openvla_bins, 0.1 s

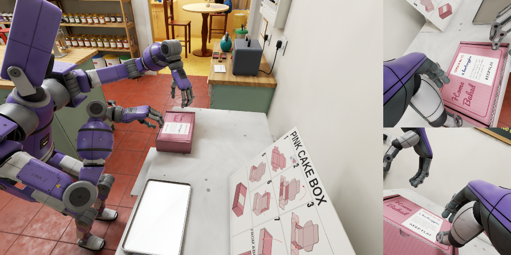R -143 -16 782, 59 52 62, 80 -45 -39, 26, tips 15 26 125, 21 68 126, 4 67 126, -13 68 122. L -60 -124 867, -16 73 66, -65 -58 49, 63, tips 15 -8 124, 21 -85 126, 4 -86 125, -12 -87 122. Base. Camera 593, 0 -78 -63

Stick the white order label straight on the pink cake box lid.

129 138 110 127 118 127 69 128 128 128 128 128 128 128 128 128 128 128 128 126 116 137 121 115 119 168 128 128 128 128 128 128 128 128 128 128 128 128 128 128 128
